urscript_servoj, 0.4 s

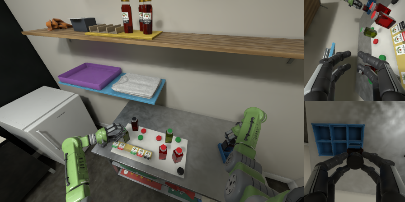R joints 41 43 0 62 50 -133 -75, 507 -565 138, 0 1 -100, 11 99 1, 33, tips 19 -22 146, 18 27 147, -18 24 146, -18 -19 146. L joints 29 -21 62 55 114 -112 -32, 535 170 242, 47 -86 -22, -34 6 -94, 15, tips 19 15 147, 18 -16 147, -18 -16 147, -18 15 147. Torso joints 777. Base. Camera 119 -4 833, 76 -2 -65, -3 -100 0
servoj([0.7153, 0.7580, 0.0066, 1.0742, 0.8690, -2.3279, -1.3125]) # right
rq_move(189) # right
set_thumb([0.019, -0.022, 0.146]) # right
set_index([0.018, 0.027, 0.147]) # right
set_middle([-0.018, 0.024, 0.146]) # right
set_ring([-0.018, -0.019, 0.146]) # right
servoj([0.5116, -0.3670, 1.0870, 0.9536, 1.9918, -1.9605, -0.5599]) # left
rq_move(225) # left
set_thumb([0.019, 0.015, 0.147]) # left
set_index([0.018, -0.016, 0.147]) # left
set_middle([-0.018, -0.016, 0.147]) # left
set_ring([-0.018, 0.015, 0.147]) # left
set_torso([0.777])
set_base([0.000, 0.000, 0.0000])

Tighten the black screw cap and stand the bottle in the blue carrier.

servoj([0.7150, 0.7548, 0.0221, 1.0810, 0.8919, -2.3613, -1.2889]) # right
rq_move(188) # right
set_thumb([0.018, -0.024, 0.146]) # right
set_index([0.018, 0.026, 0.147]) # right
set_middle([-0.018, 0.025, 0.147]) # right
set_ring([-0.018, -0.025, 0.146]) # right
servoj([0.5116, -0.3707, 1.0803, 0.9541, 1.9986, -1.9670, -0.5749]) # left
rq_move(226) # left
set_ring([-0.018, 0.016, 0.147]) # left
set_base([0.000, 0.000, -0.0001])
